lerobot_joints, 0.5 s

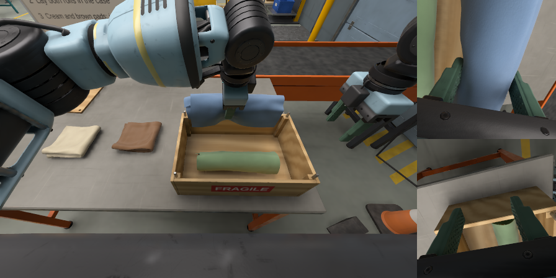R joints 126 66 -85 112 98 -100 -42, 457 -342 189, -1 0 -100, -100 2 1, 60. L joints 127 4 -86 89 78 -93 -7, 526 -55 203, 35 -1 -94, 94 0 35, 56. Torso joints 387. Base. Head 0 53. Camera 196 0 481, 60 0 -80, 0 -100 0
{"right_j1.pos": 125.5, "right_j2.pos": 65.6, "right_j3.pos": -84.7, "right_j4.pos": 111.8, "right_j5.pos": 97.6, "right_j6.pos": -100.0, "right_j7.pos": -42.0, "right_grip.pos": 55, "left_j1.pos": 126.6, "left_j2.pos": 4.4, "left_j3.pos": -85.7, "left_j4.pos": 88.8, "left_j5.pos": 77.9, "left_j6.pos": -92.7, "left_j7.pos": -6.5, "left_grip.pos": 51, "t1.pos": 386.8, "forward.pos": 0.0, "left.pos": 0.0, "turn_left.pos": 0.0, "pan.pos": 0.1, "tilt.pos": 53.0}

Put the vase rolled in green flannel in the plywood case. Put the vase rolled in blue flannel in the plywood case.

{"right_j1.pos": 125.9, "right_j2.pos": 65.6, "right_j3.pos": -84.5, "right_j4.pos": 111.8, "right_j5.pos": 97.8, "right_j6.pos": -100.3, "right_j7.pos": -42.0, "right_grip.pos": 55, "left_j1.pos": 126.4, "left_j2.pos": -0.2, "left_j3.pos": -87.2, "left_j4.pos": 84.4, "left_j5.pos": 77.2, "left_j6.pos": -91.1, "left_j7.pos": -6.1, "left_grip.pos": 46, "t1.pos": 384.6, "forward.pos": 0.0, "left.pos": 0.1, "turn_left.pos": 0.0, "pan.pos": 0.0, "tilt.pos": 53.0}
